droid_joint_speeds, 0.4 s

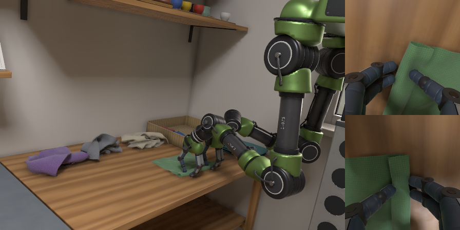R joints -44 -1 112 -28 -81 -138, 410 31 16, 0 0 -100, -100 2 0, 19, tips 0 -19 145, 12 17 146, -12 18 146. L joints -12 -16 126 -14 -72 -159, 416 176 17, 1 1 -100, 99 15 1, 20, tips 0 19 145, 12 -18 146, -12 -18 146. Torso joints 588. Base. Camera -283 1156 533, 63 -74 -23, -74 -66 13

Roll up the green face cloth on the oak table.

[0.01, 0.01, -0.01, 0.00, 0.00, -0.01, 1.00, 0.000, 0.051, -0.024, 0.000, -0.042, -0.016, 0.000, -0.042, -0.017, 0.01, 0.01, -0.01, 0.00, 0.00, -0.01, 0.91, 0.000, -0.012, -0.005, 0.000, 0.009, -0.003, 0.000, 0.008, -0.003, 0.000, 0.000, 0.000, 0.000]
